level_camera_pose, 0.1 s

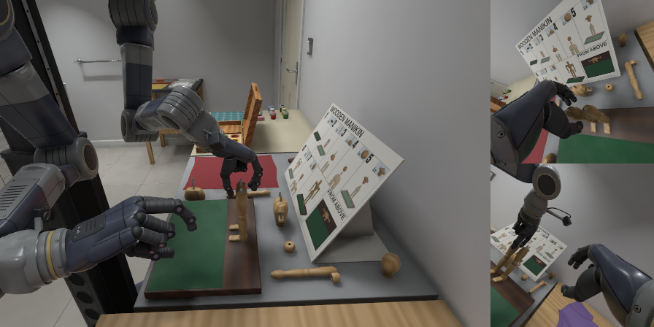R -115 283 310, 70 64 30, 59 -76 26, 44, tips 15 17 125, 24 76 125, 6 76 125, -10 40 66, -22 39 60. L -18 339 534, 1 100 0, -88 1 -47, 42, tips 15 -18 124, 24 -75 126, 6 -76 125, -10 -41 61, -22 -39 56. Base. Camera 491, -1 46 89, 100 3 0
R471571328570564530559424526044t500500500i500500500m500500500r500500500l500500500 L495585384501600500412501453042t500500500i500500500m500500500r500500500l500500500 B500500500

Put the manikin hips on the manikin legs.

R471571328570565530559424526044 L496585384r500500501l501500504
